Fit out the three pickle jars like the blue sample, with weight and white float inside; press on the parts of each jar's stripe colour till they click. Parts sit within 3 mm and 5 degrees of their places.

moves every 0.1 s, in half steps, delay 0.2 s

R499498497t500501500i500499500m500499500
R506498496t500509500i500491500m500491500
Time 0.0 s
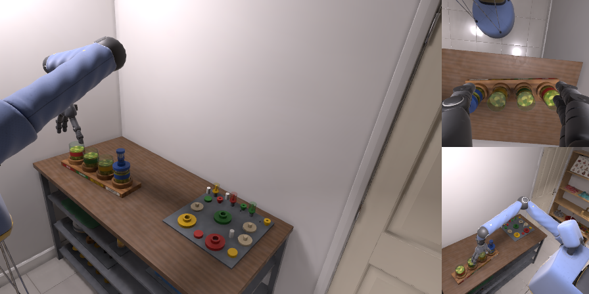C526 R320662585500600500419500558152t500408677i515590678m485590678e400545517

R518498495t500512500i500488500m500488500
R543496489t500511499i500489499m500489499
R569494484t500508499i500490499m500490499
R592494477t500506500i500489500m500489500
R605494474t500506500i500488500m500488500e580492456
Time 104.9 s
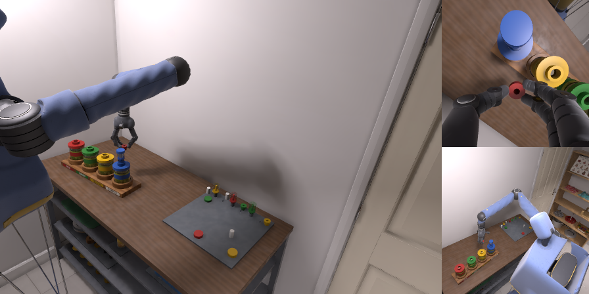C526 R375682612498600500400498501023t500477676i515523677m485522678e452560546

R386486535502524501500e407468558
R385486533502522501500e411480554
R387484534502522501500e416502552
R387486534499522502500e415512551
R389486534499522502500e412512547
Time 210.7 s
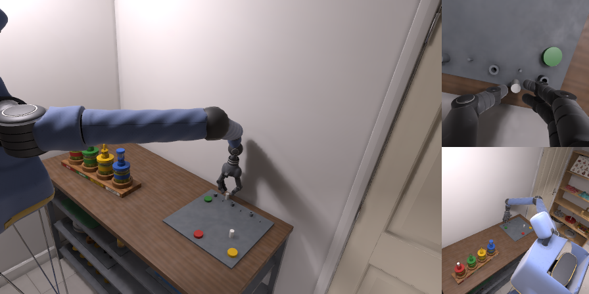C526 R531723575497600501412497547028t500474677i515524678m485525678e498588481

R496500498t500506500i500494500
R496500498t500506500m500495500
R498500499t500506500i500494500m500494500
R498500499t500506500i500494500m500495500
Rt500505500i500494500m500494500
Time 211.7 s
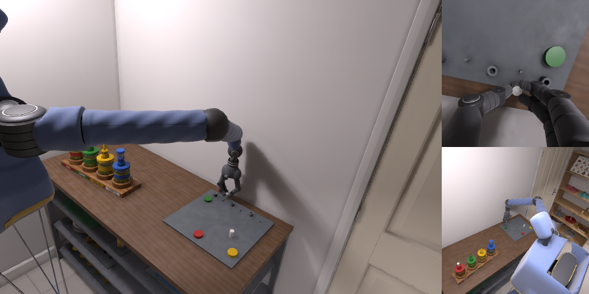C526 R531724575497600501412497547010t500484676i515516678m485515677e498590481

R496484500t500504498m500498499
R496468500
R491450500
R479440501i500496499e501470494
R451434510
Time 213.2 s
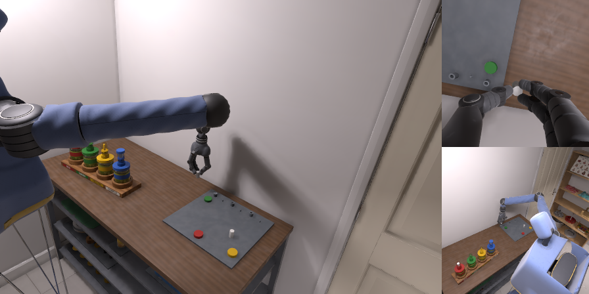C526 R482697586498600502412498547009t500484676i515516678m485515678e496575482

R387468525t500504498i500495498m500497499
R387468525
R387466525m500498499
R388466523e478488552
R388466523e468462560
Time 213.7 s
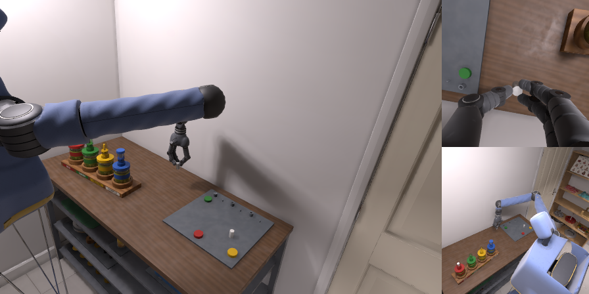C526 R450689592498600502412497547009t500484676i515516678m485515678e492571494

R385468524e462450564
R385468524e462462562
R388468523t500506498m500497499e462478562
R390468524i500494498m500496499e463486560
R388468523e461488561
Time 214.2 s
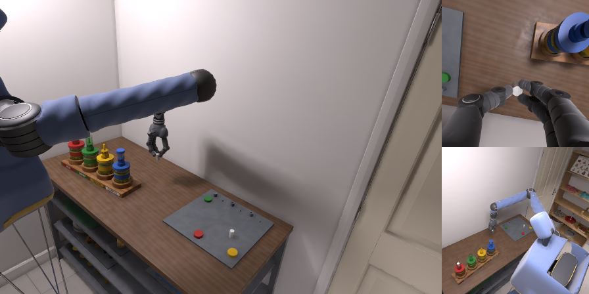C526 R425682598498600501412498547009t500484676i515516678m485515677e482561510

R388466523e453480564
R387466525t500504498i500495498m500498499e438452566
R387466525e434450566
R385468524e437468564
R388470523e441486561
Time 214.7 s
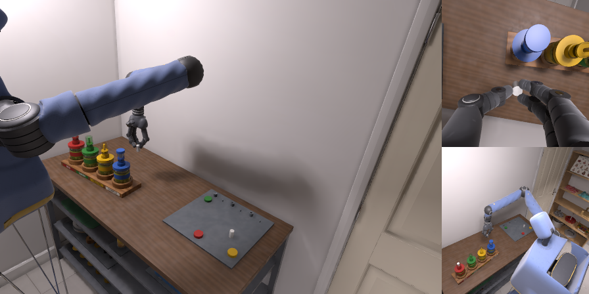C526 R396674604498600501412498547009t500484676i515516678m485515677e467552528

R390470524e439490560
R390468524e435488558
R388468523502500501500e431488558
R386470522e430490556
R385468524e426492556
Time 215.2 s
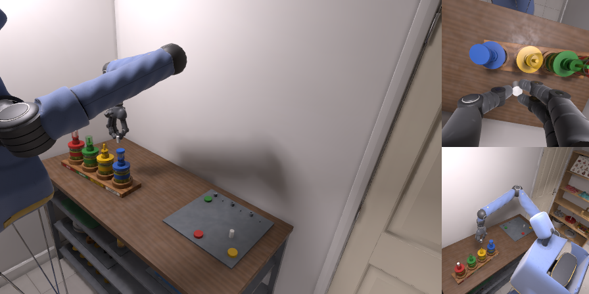C526 R364666610498600502412498547009t500484676i515515678m485515677e449547544

R385472524e422494554
R387474525e421496551
R391480522e420498549
R406494518e430504542
R425510514
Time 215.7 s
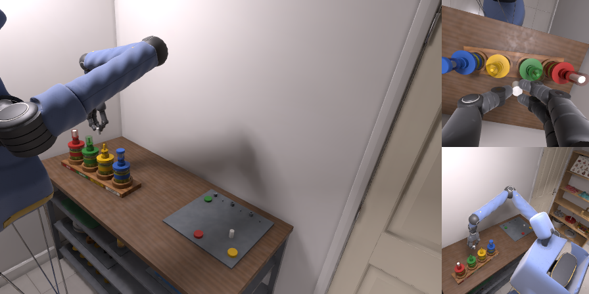C526 R336660617498600501412497547009t500484676i515515678m485515677e427544558

R456518508
R483518503
R496514498
R499508497
hold
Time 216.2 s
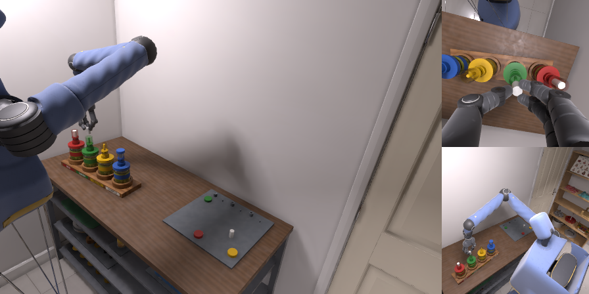C526 R328664618498600502412497547009t500484676i515515678m485515677e419547563

hold
hold
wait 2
R499500497
hold
R496500498
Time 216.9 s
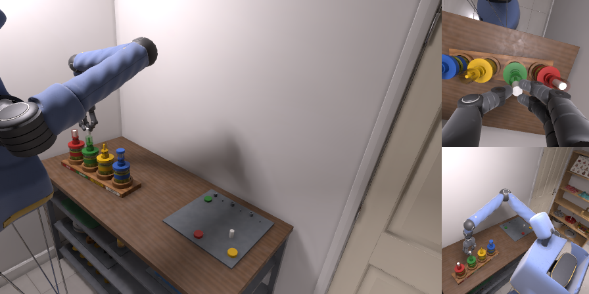C526 R328665618498600502412497547009t500484676i515515678m485515677e420547563

hold
hold
R496504498498500504500
R496512498498500508500
R498520499
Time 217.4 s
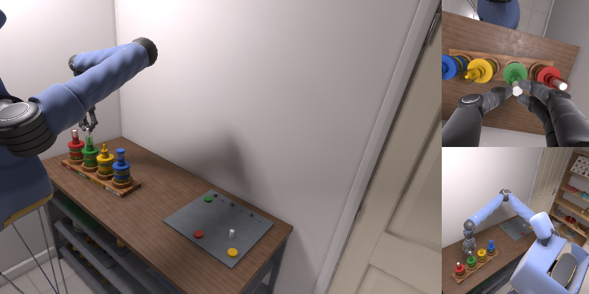C526 R328666618496600501412496547009t500484676i515515678m485515677e420548563

R499522497
R496522498
R495522497t500504499i500496498m500499500
R496516498t500501500i500499500
R498510499t500499500i500501500m500501500
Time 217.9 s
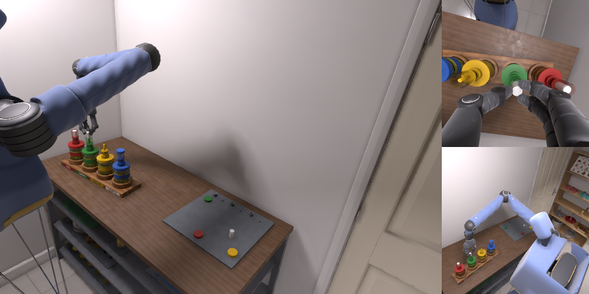C526 R328672618494600501412494547010t500483676i515516678m485515678e423553564

R498504499t500498500i500502500m500502500
Rt500497500i500503500m500504500
Ri500503500
Rt500498500i500503500
Rt500498500m500502500
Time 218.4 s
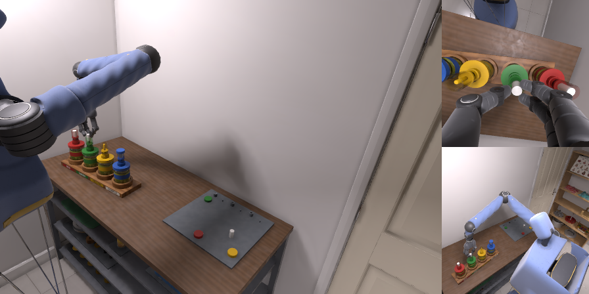C526 R328673618494600501412494547016t500480676i515519678m485519678e423554564

hold
hold
R498486499t500499500
R502472496t500496500i500504500m500504500e506484492
R523458484e524470478
R547452469t500497500e548468463
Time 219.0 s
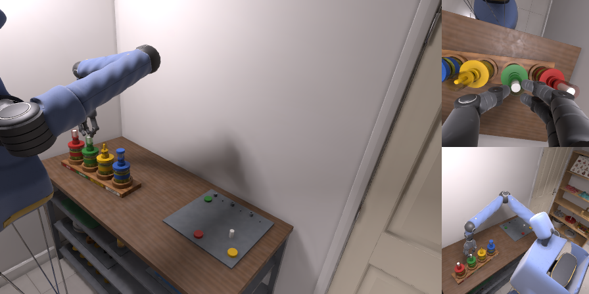C526 R328671618494600501412494547022t500477676i515521678m485521678e423553563

R576464456e575480449
R593482446e588490439
R600496441e589498436
R598500442e586500434
R595504443e585504431
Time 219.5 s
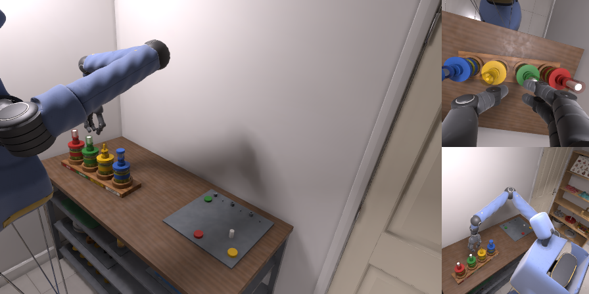C526 R348664607494600502412494547028t500474676i515524678m485524678e442547550

R597504444e580504427
R598504442
R598504442
R598506442e572508417
R598510442497500496500
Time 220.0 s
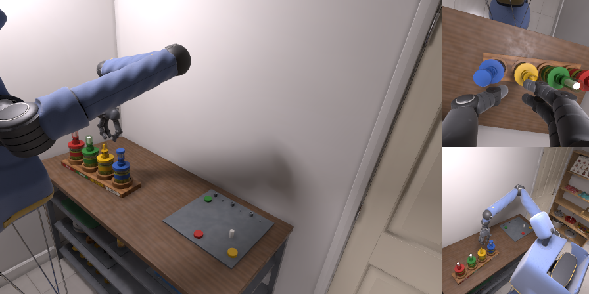C526 R375665592493600502412493547028t500474676i515524678m485524678e464548529

R598512442
R595512443e565518407
R595514443e560518404
R597516444e556520403
R597520444e553524401
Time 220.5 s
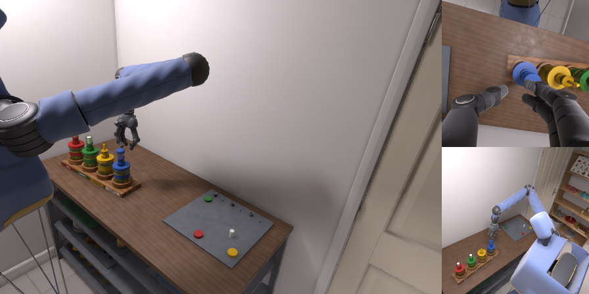C526 R401669577494600501412494547028t500474676i515524678m485524678e481551506

R595520443e548526401
R595522443e545530399
R594522445e541530398
R595526443499500497500e532528402
R595524443
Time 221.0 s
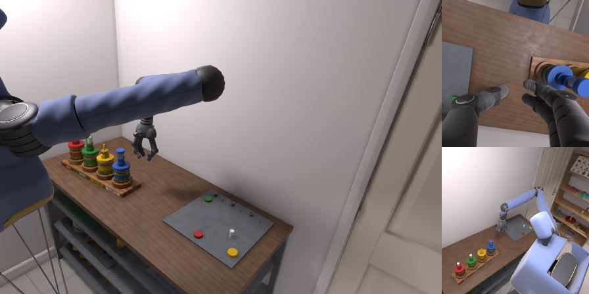C526 R425674564494600501412494547028t500474676i515524678m485524678e494557479

R594526445
R594526445
R595526443500500496500e517534406
R595526443e512528408
R594526445e508528411
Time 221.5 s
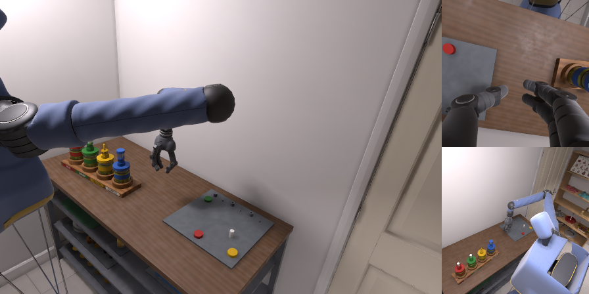C526 R450682550495600501412495547028t500474676i515524678m485524678e500566453

R592526444e506534412
R594524445e502532419
R594524445e500532425
R594524445e498528424
R595526443
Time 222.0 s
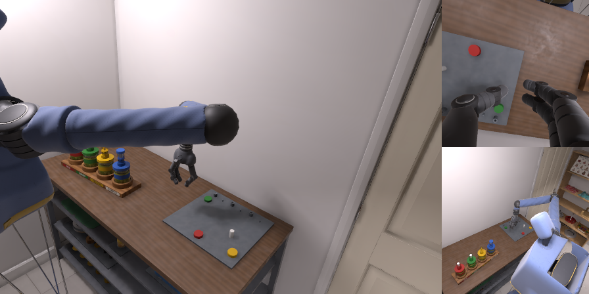C526 R476689535495600501412496547028t500474676i515524678m485524678e501573431

R597524444
R595526443
R595526443500500496500e493522448
R594524445e493516459
R593524446
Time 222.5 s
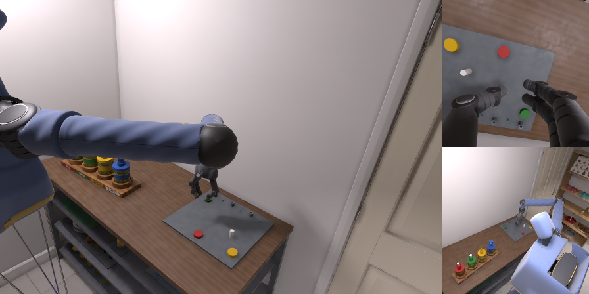C526 R505698519496600501412496547028t500474676i515524678m485524678e500581415

R594528445
R592536446
R583546450
R561556464e502506505
R538558476e505506518
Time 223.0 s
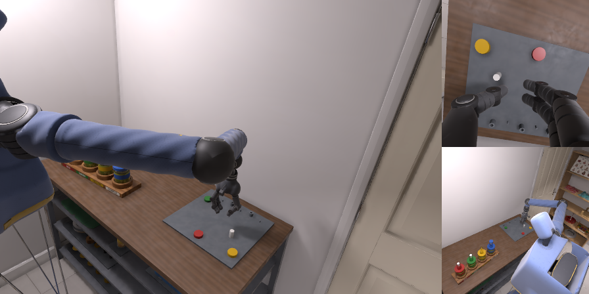C526 R527706507496600501412496547028t500474676i515524678m485524678e498586408

R516544490e504510515
R502528496e503514512
R497512501e502514505
R496504498e502508505
Re501506507
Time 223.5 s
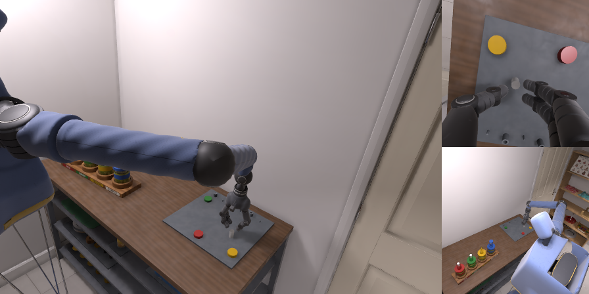C526 R535718503497600501412497547028t500474676i515524678m485524678e499588409

hold
hold
hold
hold
hold
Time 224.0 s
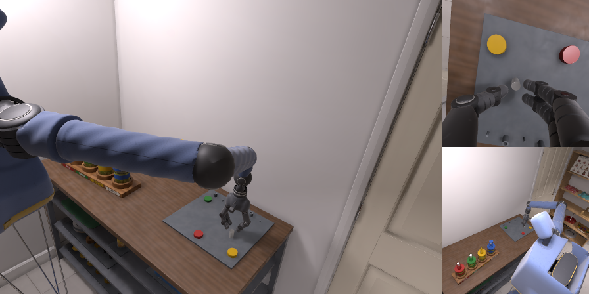C526 R535719503497600501412497547028t500474676i515524678m485524678e499589409

hold
R497494501
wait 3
R496506498
R497516496
R497520496e504518506
R498516499
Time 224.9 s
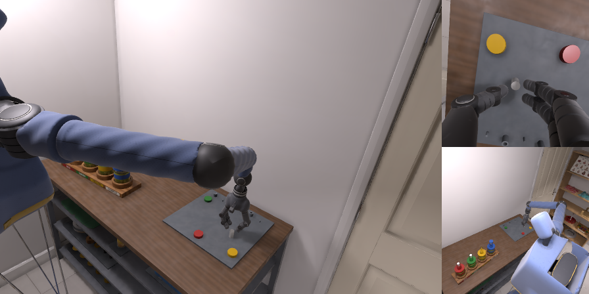C526 R535720503497600501412497547028t500474676i515524678m485524678e499589410

R496510498
R497502501501500498500t500504500i500496500m500497500
R496500498t500505500i500495500m500496500
R496500498i500495500m500496500
R498500499t500505500i500495500m500496500
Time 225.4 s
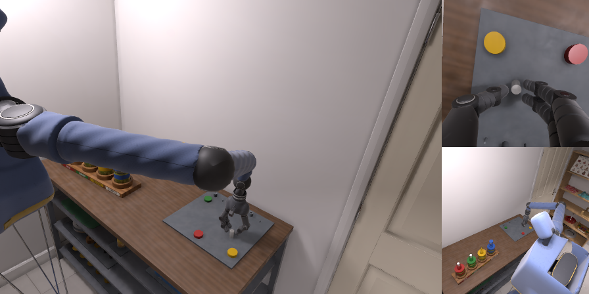C526 R535724503498600501412497547021t500478676i515521678m485522678e499591410

Rt500505500i500495500m500496500
R498500499t500505500i500495500m500496500
Rt500499500i500499500m500496500
Rt500499500m500496500
Rt500503499i500498499m500500499
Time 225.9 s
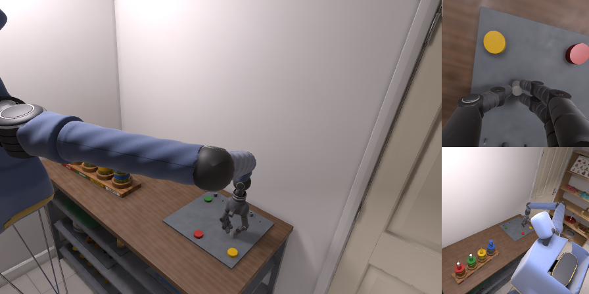C526 R535724503498600501412497547012t500482677i515516678m485517678e499591410

Rt500507498i500495498m500499499
Ri500496499
R496494500i500495498m500497499
R496484500
R496470500t500505498
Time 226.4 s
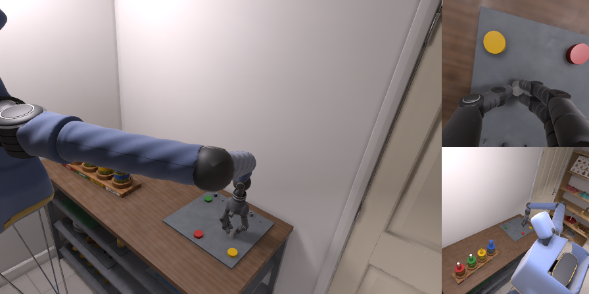C526 R535724503498600501412497547010t500484676i515516678m485517677e499591410

R492452503i500496499
R483438508
R459432523i500495499m500496499
R432434537t500506498i500494498
R414442548m500495499
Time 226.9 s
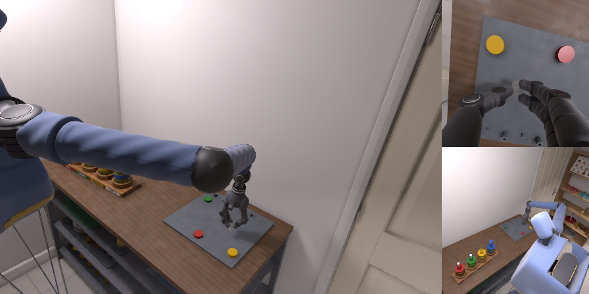C526 R531713505498600502412497547009t500484676i515515678m485516677e498590407

R406454551t500507498e506484529
R402460554e508482535
R400462555i500494498e509482537
R400464555e509484546
R400462555e509482546
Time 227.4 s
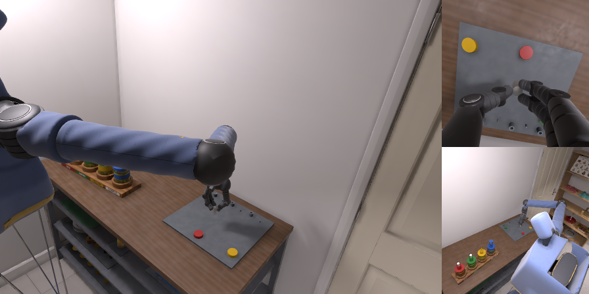C526 R508701518499600501412498547009t500485676i515515678m485516678e499586413

R400462553e509484553
R400462553e508482559
R402464554e507478565
R401464556e506478569
R402462554e503474570
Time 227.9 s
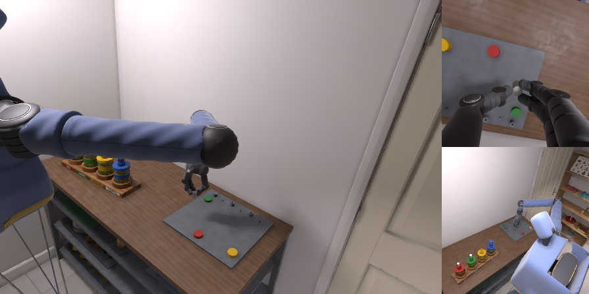C526 R480691533499600501412498547009t500485676i515515678m485516678e502580428

R400462553e499452574
R400462553e496450580
R400462555e494460583
R400464553e492470584
R402464554e487464584
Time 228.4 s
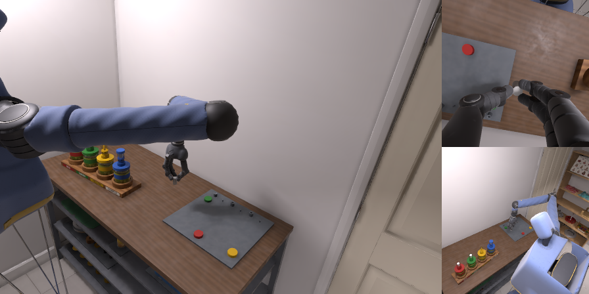C526 R454682547498600501412498547009t500485676i515515678m485516678e501569450

R401462556e478440589
R400462553501500503500e471440590
R400460553e470454588
R401462551e471472586
R402462554e464474591
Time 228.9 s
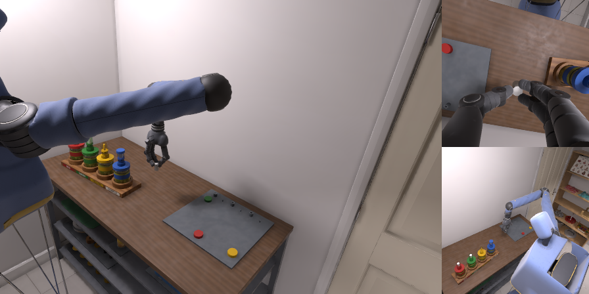C526 R429673561498600501412498547009t500485676i515515678m485516678e494555476

R402464554e460472590
R400466555e456472590
R399468552
R399470552
R400472553e447482586
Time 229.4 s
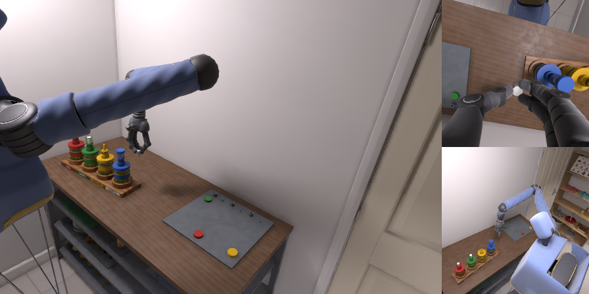C526 R406665573498600501412498547009t500485676i515515678m485516678e482547501

R400474555e441480585
R399476557e437484583
R397482556e434492584
R398486554e433496582
R398490554e430500580
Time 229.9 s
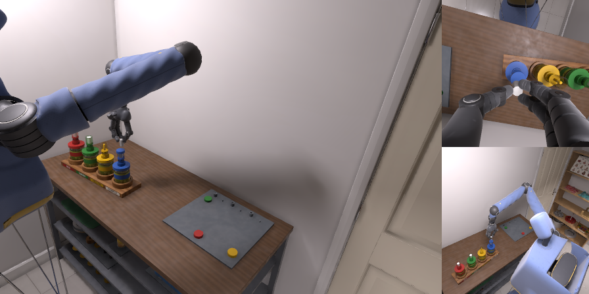C526 R378660589498600501412498547009t500485676i515515678m485516678e465541525

R400496553e430504575
R413510545e438512566
R433522535
R463526518
R487522505
